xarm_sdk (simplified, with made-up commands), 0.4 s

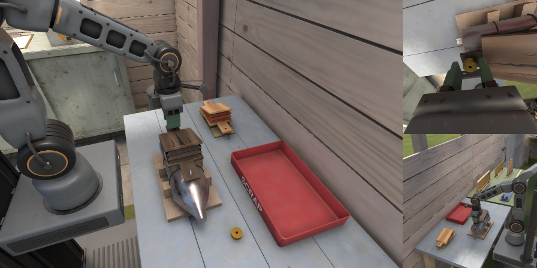R 375 50 171, 1 0 -100, 0 -100 0, 37. Camera 290 -488 564, 24 73 -64, 95 -32 -1
arm.set_servo_cartesian([375.3, 49.8, 170.6, 179.9, -0.5, 0.0])
arm.set_gripper_position(331)

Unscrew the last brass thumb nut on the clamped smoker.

arm.set_servo_cartesian([375.2, 49.2, 169.0, 180.0, -0.3, -21.3])
arm.set_gripper_position(295)
